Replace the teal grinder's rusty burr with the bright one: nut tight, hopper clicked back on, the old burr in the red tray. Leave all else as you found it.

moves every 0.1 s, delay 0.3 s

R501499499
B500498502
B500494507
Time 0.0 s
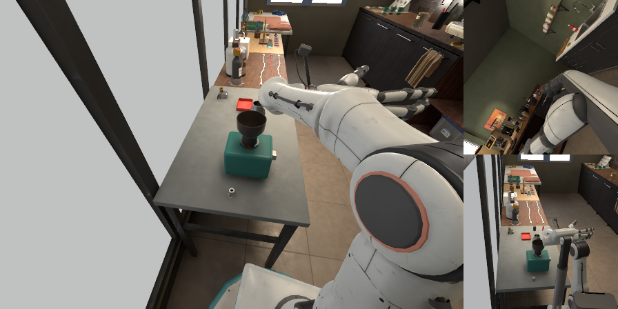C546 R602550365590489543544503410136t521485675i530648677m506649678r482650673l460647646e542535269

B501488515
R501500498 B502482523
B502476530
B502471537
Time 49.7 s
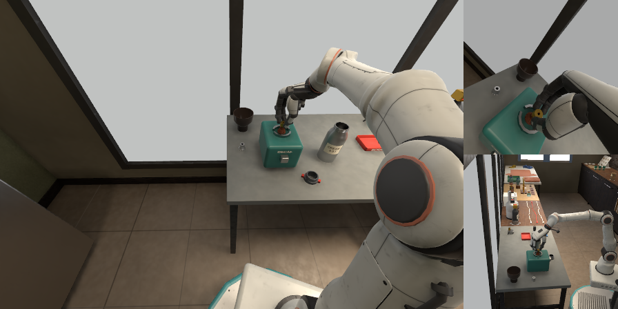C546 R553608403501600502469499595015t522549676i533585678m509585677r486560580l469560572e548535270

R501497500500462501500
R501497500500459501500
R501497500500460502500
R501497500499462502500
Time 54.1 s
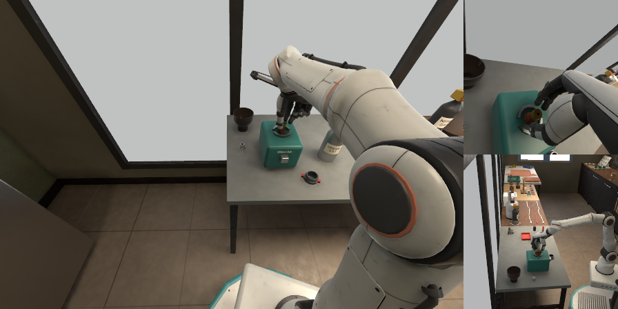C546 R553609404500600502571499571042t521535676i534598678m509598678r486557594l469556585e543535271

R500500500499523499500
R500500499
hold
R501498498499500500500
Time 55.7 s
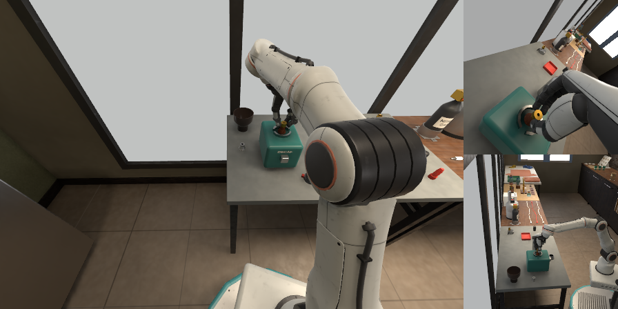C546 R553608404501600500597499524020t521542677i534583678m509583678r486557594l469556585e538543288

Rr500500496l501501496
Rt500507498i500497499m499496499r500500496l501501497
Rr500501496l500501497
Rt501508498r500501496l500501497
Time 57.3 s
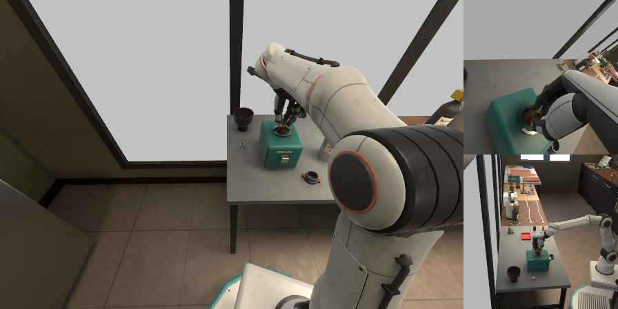C546 R553609404501600500578499563015t522546676i533582677m508582677r485561580l469560572e540538278

R502499498502471501500t499509498i499494498
R502499498502473501500
R502499498501474502500
R502499498501474502500
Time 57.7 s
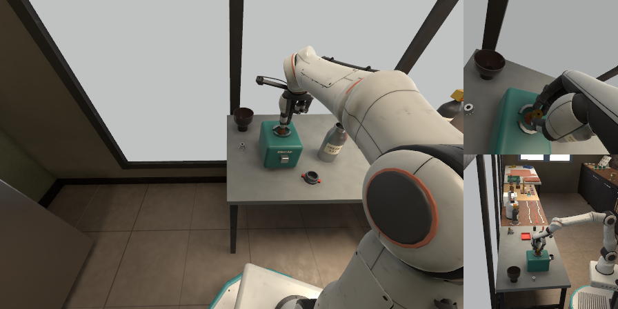C546 R553608404501600500534499594015t522547676i533583678m508582678r485561580l469560572e544535268

R502499498501474502500
R502499498501474501500
R502499499500473501500
R502498499500472502500
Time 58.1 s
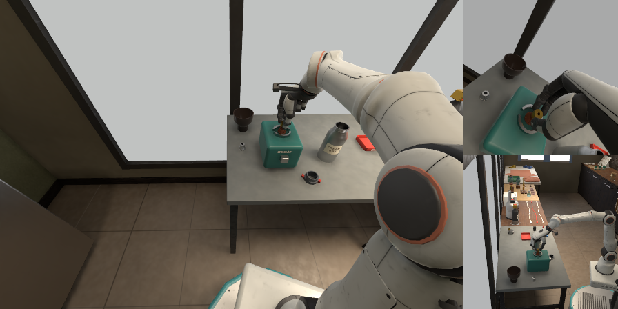C546 R553608404501600502496498600015t521547676i534583678m508582678r485561580l469560572e547534267

R502498499500471502500
R502498499500468502500
R502499499500464501500
R502499499500463501500
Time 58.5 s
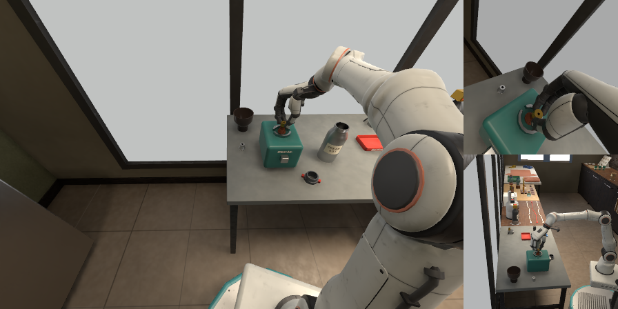C546 R554608404500600502456498590015t521547676i534583678m508583678r485561580l469560572e550536273

R502499499500461502500
R502499500499461502500
R502499500499464501500
R501499499499467501500
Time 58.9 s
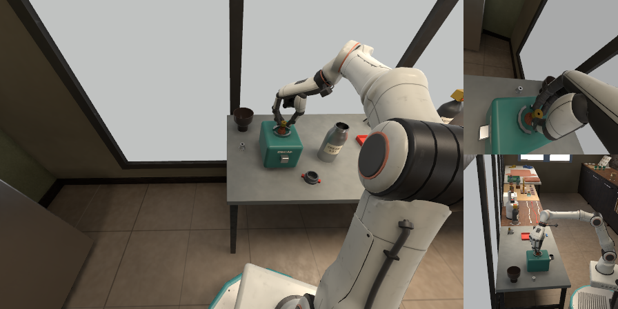C546 R554608404500600502416498555015t520547676i534583678m508583678r485561580l469560572e556543287

R501499499498472501500
R501499500498477500500
R501498499498486500500
R501495499499495500500
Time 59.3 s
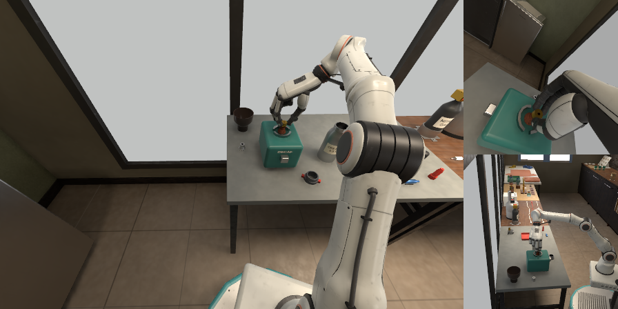C546 R554608404498600502400498506015t520547676i534583678m508583678r485561580l469560572e561556305

hold
hold
R500500498
hold
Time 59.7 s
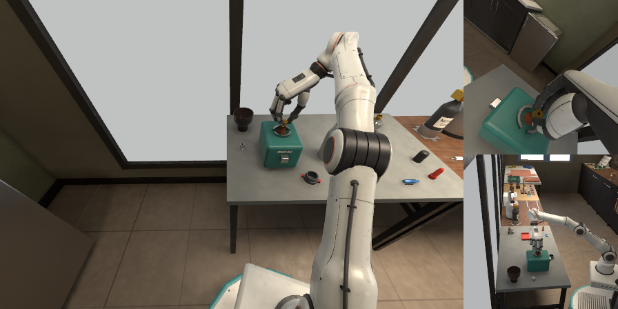C546 R554607404498600501401498488015t520547676i534583678m508583678r485561580l469560572e562568315

hold
hold
R500499498
hold
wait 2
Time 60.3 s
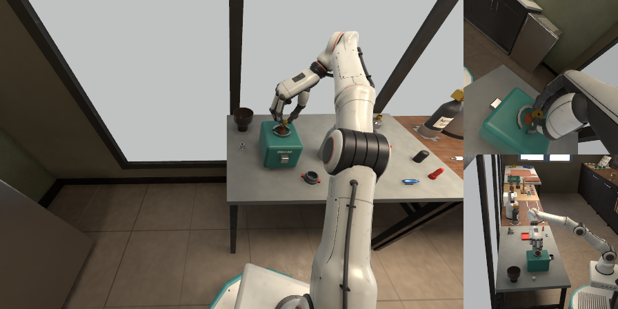C546 R554607404498600500401498489015t520547676i534583678m508583678r485561580l469560572e562569316

R500493498500501500500
R499487497500502500500
R497489493500505500500
R494496488500508500500
R491501483501511501500
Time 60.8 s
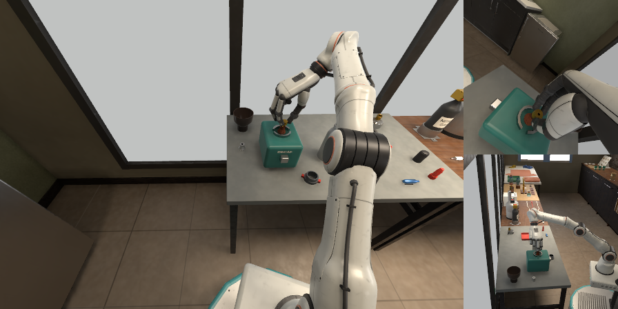C546 R554606403498600500401498489015t520547676i534583678m508583678r485561580l469560572e562568316

R489505481502512501500
R488508479502513501500
R487511478501514501500
R487513478501514501500t502508498i499493498m500495497
